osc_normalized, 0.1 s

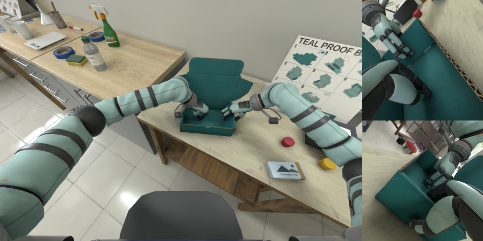R 466 -209 29, 2 14 -99, 16 98 15, 24, tips 13 23 103, 18 59 105, 3 60 104. L 478 -82 14, 1 0 -100, -6 100 0, 0, tips 9 -40 103, 15 -38 103, 4 -43 104. Base. Head 0 48. Camera 139 1 503, 56 0 -83, 0 -100 0

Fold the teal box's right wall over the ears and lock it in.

[0.004, -0.005, -0.006, 0.000, 0.000, 0.000, 0.85, -0.001, 0.008, -0.002, 0.000, -0.008, -0.002, 0.000, 0.000, 0.000, 0.000, 0.000, 0.000, 0.000, 0.000, 0.000, 1.00, 0.000, 0.000, 0.000, 0.000, 0.000, 0.000, 0.000, 0.000, 0.000, 0.000, 0.000, 0.000, 0.000, 0.000]
